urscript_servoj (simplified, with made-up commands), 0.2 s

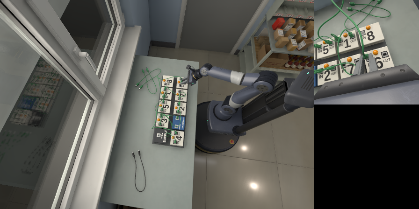R joints 25 0 107 22 42 -37, 446 -121 884, 58 0 -81, -1 -100 0, 15. Torso joints 277. Base. Camera 555 520 1935, 5 -38 -93, -99 -13 -1
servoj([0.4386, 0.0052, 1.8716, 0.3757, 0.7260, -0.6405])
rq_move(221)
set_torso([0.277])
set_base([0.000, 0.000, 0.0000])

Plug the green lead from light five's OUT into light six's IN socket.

servoj([0.4431, 0.0309, 1.9175, 0.4091, 0.6614, -0.6863])
rq_move(255)
